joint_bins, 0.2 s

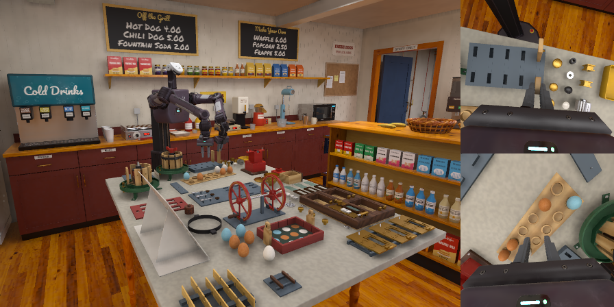R joints 105 33 -131 83 -58 16 -153, 549 -244 169, 0 0 -100, -92 -39 0, 29. L joints 94 -3 -126 60 -77 35 127, 473 49 150, -35 14 -93, 38 92 0, 10. Torso joints 857. Base. Camera 1689 -1819 621, -50 84 -22, 86 51 -1

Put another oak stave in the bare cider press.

128 128 128 128 128 128 128 67 128 127 128 127 128 128 128 0 128 128 128 128
